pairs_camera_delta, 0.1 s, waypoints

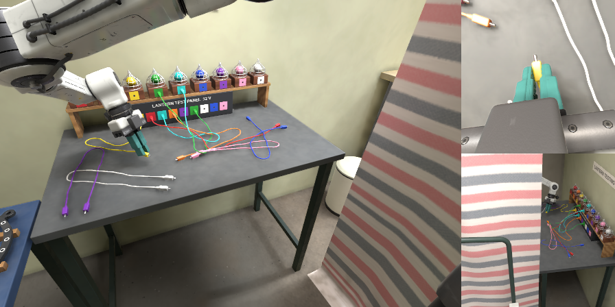R -285 -9 780, 33 86 40, -41 51 -76, 11. Base. Camera 1309, 1 -83 -56

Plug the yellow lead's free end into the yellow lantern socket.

position x=-1 y=-17 z=-7 rotation rx=+0.2 ry=-6.0 rz=-4.8 grip=-11 | base forward=+0 left=+0 turn_left=+0.0
